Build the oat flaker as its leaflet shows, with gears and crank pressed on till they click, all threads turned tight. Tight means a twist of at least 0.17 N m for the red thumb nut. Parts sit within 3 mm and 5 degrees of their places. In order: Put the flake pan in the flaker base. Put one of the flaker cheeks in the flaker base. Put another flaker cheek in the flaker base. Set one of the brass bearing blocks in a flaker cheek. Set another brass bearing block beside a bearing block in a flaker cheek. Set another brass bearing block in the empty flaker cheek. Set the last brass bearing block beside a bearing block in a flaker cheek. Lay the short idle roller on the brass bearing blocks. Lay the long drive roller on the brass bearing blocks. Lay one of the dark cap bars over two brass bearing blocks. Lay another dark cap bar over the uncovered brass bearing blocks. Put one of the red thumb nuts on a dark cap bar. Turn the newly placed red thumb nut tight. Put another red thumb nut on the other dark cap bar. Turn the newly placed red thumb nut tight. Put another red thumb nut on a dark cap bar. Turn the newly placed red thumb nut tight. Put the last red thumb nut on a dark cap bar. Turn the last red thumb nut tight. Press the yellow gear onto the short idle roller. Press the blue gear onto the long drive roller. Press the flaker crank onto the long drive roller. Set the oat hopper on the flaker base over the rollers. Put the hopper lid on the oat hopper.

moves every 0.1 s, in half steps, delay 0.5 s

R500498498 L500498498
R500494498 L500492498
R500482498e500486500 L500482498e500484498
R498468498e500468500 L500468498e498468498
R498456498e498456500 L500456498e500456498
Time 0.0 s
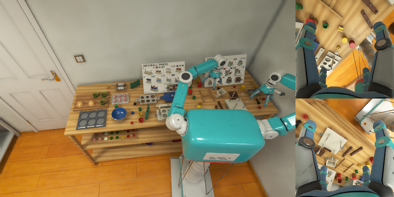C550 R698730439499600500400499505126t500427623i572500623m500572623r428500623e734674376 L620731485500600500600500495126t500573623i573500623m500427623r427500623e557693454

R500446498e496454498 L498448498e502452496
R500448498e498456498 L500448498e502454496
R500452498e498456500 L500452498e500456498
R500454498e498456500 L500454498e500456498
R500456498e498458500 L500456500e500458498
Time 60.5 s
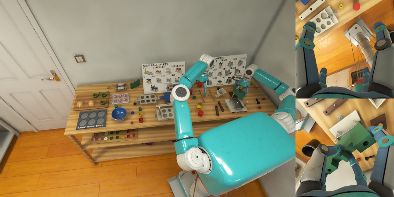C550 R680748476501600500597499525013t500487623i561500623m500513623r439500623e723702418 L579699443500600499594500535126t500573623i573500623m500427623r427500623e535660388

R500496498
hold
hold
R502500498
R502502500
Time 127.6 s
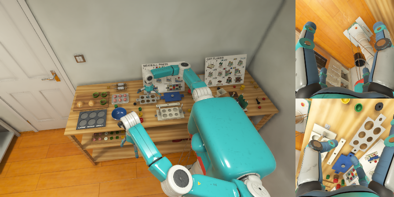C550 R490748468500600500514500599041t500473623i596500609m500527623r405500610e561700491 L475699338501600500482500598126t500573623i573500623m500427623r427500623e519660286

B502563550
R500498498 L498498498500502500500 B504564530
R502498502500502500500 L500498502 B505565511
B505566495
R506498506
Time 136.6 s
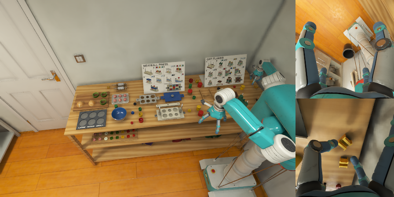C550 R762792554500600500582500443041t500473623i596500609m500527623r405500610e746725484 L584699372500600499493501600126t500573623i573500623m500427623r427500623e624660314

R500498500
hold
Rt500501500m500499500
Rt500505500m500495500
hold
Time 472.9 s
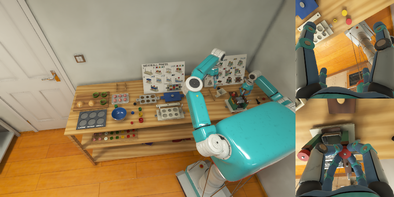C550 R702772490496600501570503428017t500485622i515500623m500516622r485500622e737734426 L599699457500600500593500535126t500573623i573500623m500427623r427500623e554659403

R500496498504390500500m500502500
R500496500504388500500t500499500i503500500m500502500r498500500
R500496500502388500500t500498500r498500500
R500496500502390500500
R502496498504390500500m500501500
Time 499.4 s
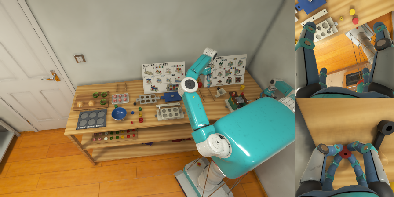C550 R765799497500600500429500571018t500486623i516500622m500517623r485500623e750721430 L587699460500600500590500544126t500573623i573500623m500427623r427500623e547659402

R440420491500480502500
R434418489500480502500e520450494
R432418489500480500500e514450500
R432420491500478500500e508454504
R428428489500478502500
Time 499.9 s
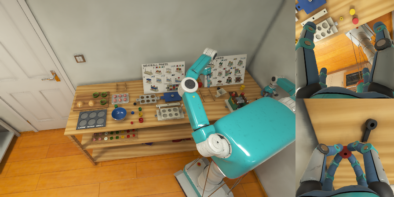C550 R761788496500600500426500567018t500486623i516500622m500517623r485500623e755715426 L587699460499600500590500544126t500573623i573500623m500427623r427500623e548659402

R422438488500480502500
R416454488500480500500
R410472486498480500500
R402488484498478502500
R398498484500478502500
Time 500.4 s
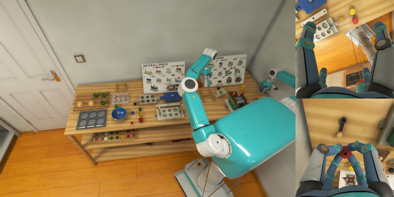C550 R743766493501600500414500552018t500486623i516500622m500517623r485500623e760701424 L587699460499600500590500544126t500573623i573500623m500427623r427500623e548659402

R396506484500480500500
R396510484500480500500
R398516484500478502500
R402520484500478502500
R408520484500482502500
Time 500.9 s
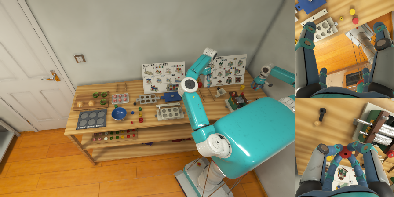C550 R719756490500600499406500534018t500486623i516500622m500517623r485500623e758699429 L587699460499600500590500544126t500573623i573500623m500427623r427500623e547659402

R420516486500484500500
R442512489500488500500
R462506491500492502500
R482502496
R496498498
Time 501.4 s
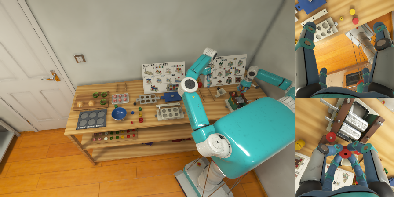C550 R691760486500600499401500514018t500486623i516500622m500517623r485500623e746711440 L587699460499600500590500544126t500573623i573500623m500427623r427500623e547659402

R502498498500500500500
hold
hold
hold
hold
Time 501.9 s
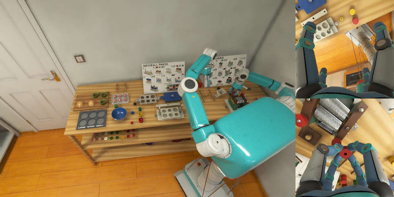C550 R676763484500600499400500504018t500486623i516500622m500517623r485500623e738717445 L587699460500600500590500544126t500573623i573500623m500427623r427500623e547659402

hold
hold
B498500495
B492500483
B485500469
R508494492502500500500 L508494492 B484499466
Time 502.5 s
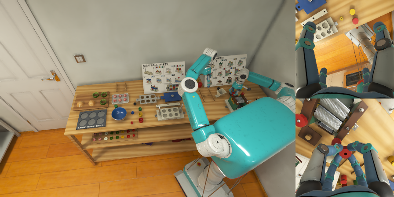C550 R676763484500600499400500504018t500486623i516500622m500517623r485500623e738717445 L587699460500600500590500544126t500573623i573500623m500427623r427500623e547659402

B489498475
hold
R494502508 L495502510
hold
L500496494
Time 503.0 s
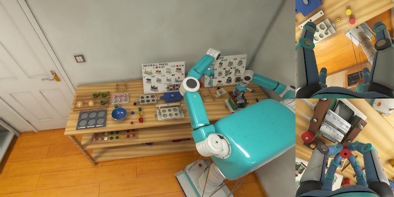C550 R685763477500600499400500509018t500486623i516500622m500517623r485500623e743717437 L595700458500600500592500539126t500573623i573500623m500427623r427500623e551659402

hold
hold
hold
hold
hold
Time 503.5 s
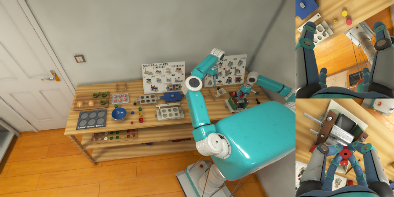C550 R690764474500600500401500513018t500486623i516500622m500517623r485500623e748717429 L599700458500600500593500536126t500573623i573500623m500427623r427500623e554659403

hold
R500488498i478500488 B500500500
R500478500500498500500
R500470498500488500500
R500470494500476500500
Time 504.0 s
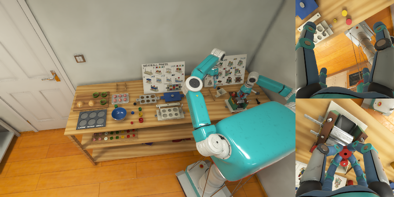C550 R690763473500600500401500513018t500486623i516500622m500517623r485500623e748717429 L599700458500600500593500536126t500573623i573500623m500427623r427500623e554659403

R495476492500460500500
R493484492500446500500
R493492492500434502500
R491498491498428502500
R491502489500426500500
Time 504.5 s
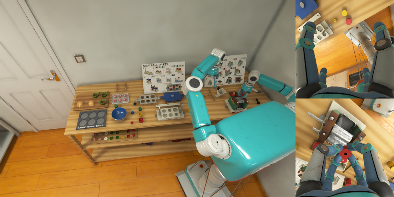C550 R690759473500600500400500507018t500486623i516500622m500517623r485500623e748715430 L599700457500600500593500535126t500573623i573500623m500427623r427500623e554659403

R491502491500424500500
R493500490500424502500
R493502490500424502500
R493502488500424500500
R491502489500424500500
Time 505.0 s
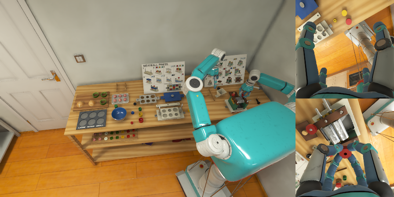C550 R688757471499600499413499451018t500486623i516500622m500517623r485500623e748711431 L599699457499600500593500535126t500573623i573500623m500427623r427500623e554659403

R491500491500426502500
R491500491500426502500
R491502491500424500500
R491502491502424500500
R491504491502428502500
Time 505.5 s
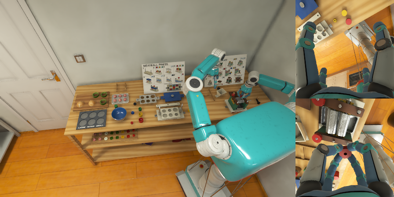C550 R686758468499600500466499406018t500486623i516500622m500517623r485500623e749709432 L599699457499600500593500535126t500573623i573500623m500427623r427500623e554659403

R493508490500434502500
R495514492500448500500
R498518494500464500500
R500518496500480500500e498516496
R500514498
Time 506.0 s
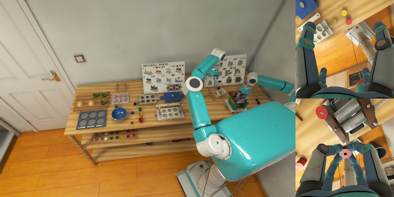C550 R683759466498600500536501407018t500486623i516500622m500517623r485500623e748708433 L599699457500600500593500535126t500573623i573500623m500427623r427500623e554659403

R500506498
R502500498500500500500
hold
hold
R500500498500492500500
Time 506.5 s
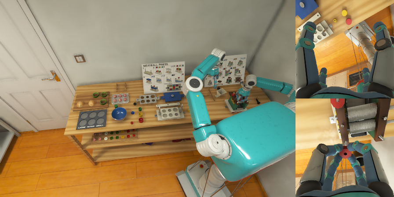C550 R682764465498600499567501426018t500486623i516500622m500517623r485500623e748709432 L599700457500600500593500535126t500573623i573500623m500427623r427500623e554659403

R500502498500480500500
R500502498500472502500
R502504498500470502500
R502508498500476500500
R502510498500486500500
R500510498
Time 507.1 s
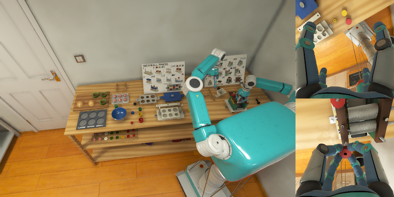C550 R682765465498600499569501427018t500486623i516500622m500517623r485500623e748710432 L599699457500600500593500535126t500573623i573500623m500427623r427500623e554659403

R500512498
R500512498
R502512498
R502510498
R500508500
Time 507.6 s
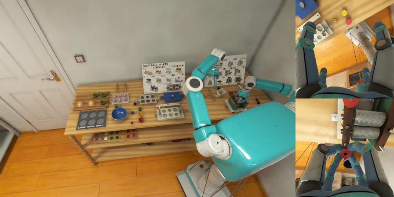C550 R682767465498600499583501444018t500486623i516500622m500517623r485500623e748710432 L599699457500600500593500535126t500573623i573500623m500427623r427500623e554659403

R500504498
hold
hold
R500502498500522500500t500519489i475501485m500472482r527501482
R500502498500548498500t500521487i472501482m500470479r530501479
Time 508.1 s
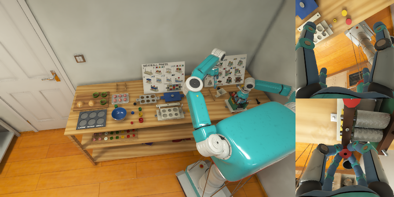C550 R682771465497600499583502444018t500486623i516500622m500517623r485500623e748712432 L599699457500600500593500535126t500573623i573500623m500427623r427500623e554659403

R500502498498578498500i472501482m500469479r530501479
R500502498498604500500r530501479
R500502496498616500500i472501481r530501479
R500500496498618500500
R500502496498618498500e493532488
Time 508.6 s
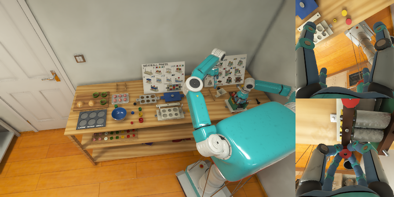C550 R682771465497600499579502439017t500486623i516500622m500517623r485500623e748712431 L599699457500600500593500535126t500573623i573500623m500427623r427500623e554659403

R498502496498618498500
R498500496498618500500
R498502494498618500500
R498502494498618500500
R496500494498616500500
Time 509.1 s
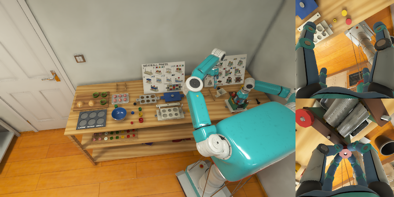C550 R682771465497600499499499400017t500486623i516500622m500517622r486500623e747717430 L599699457499600500593500535126t500573623i573500623m500427623r427500623e554659403

R496500496498616500500
R496502496498618500500e492518495
R496502496498618500500e496506500
R496500496498618500500e498504500
R496500498498618500500e498500502
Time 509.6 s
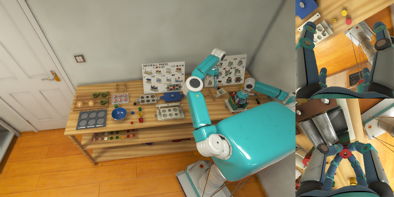C550 R683772465498600500411498455017t500486623i516500622m500516622r486500623e745724427 L599699457499600500593500535126t500573623i573500623m500427623r427500623e554659403

R496500498498618500500e496504498
R496500498500618500500e498502500
R496500498500618500500e498504498
R496500500498618500500e500498502
R496500500498618500500
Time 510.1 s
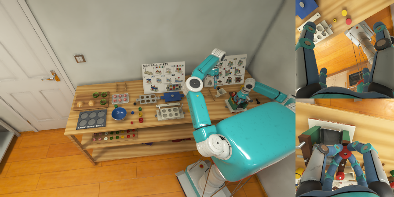C550 R683771465498600500419499558017t500486623i516500622m500516622r485500623e744728426 L599699457499600500593500535126t500573623i573500623m500427623r427500623e554659403

R498500500500618500500e498502500
R498500500500618500500e502498500
R498500500500618500500e500498500
R500500500500618500500
R500500500498618500500
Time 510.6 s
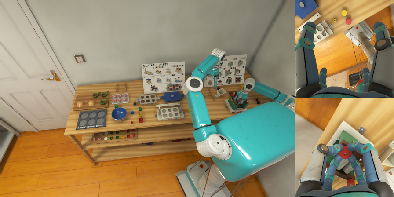C550 R683772465498600499515501599017t500486623i516500622m500516622r485500623e744727426 L599699457499600500593500535126t500573623i573500623m500427623r427500623e554659403

R500500498498610498500
R500500498500568498500
R500500498500526500500
hold
hold
